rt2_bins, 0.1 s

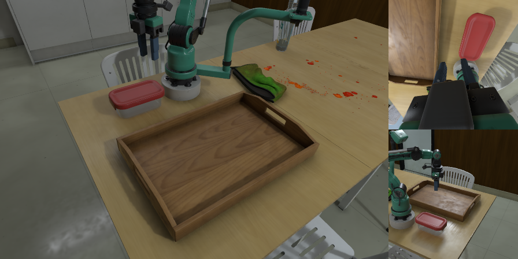R 192 -40 227, 0 1 -100, -40 -92 -1, 28. Camera 784 183 519, -74 -12 -66, -19 98 4

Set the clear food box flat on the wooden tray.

0 124 121 114 128 128 115 159
